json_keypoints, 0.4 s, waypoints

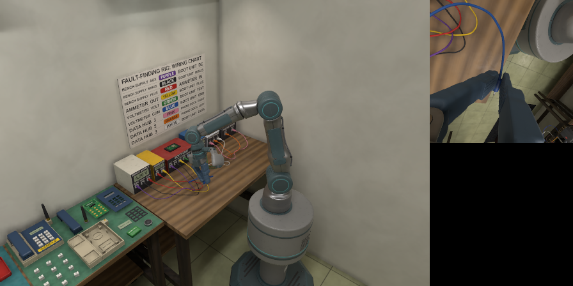R 296 255 158, -29 -1 -96, -95 -11 29, 8. Base. Camera -512 1146 1087, 56 -66 -51, -77 -64 -1
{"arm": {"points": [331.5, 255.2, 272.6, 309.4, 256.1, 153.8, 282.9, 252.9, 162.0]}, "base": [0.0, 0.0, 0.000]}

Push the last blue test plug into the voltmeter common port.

{"arm": {"points": [360.4, 119.5, 312.3, 356.2, 131.9, 192.2, 330.5, 140.6, 197.2]}}
